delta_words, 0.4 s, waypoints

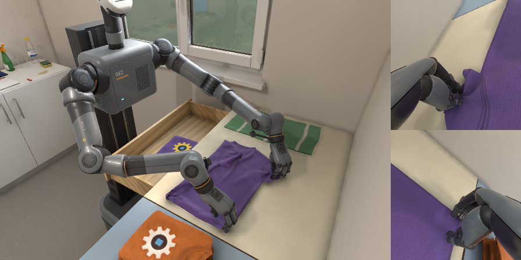R 78 746 549, 0 100 0, 83 0 -55, 30, tips 17 24 123, 26 70 124, 6 72 124, -15 73 121. L 320 761 769, 0 100 0, -28 0 96, 0, tips 15 -37 124, 24 -51 125, 6 -51 125, -13 -48 121. Base. Camera 911, -1 57 82, 100 2 0

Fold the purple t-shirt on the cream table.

R right 9 down 5 near 5 cw 1 open 6t500496501i500503501m500502501r500501500 L down 5 away 1 tipaway 0t508459478i498525487m500512493r499500500 B500500500
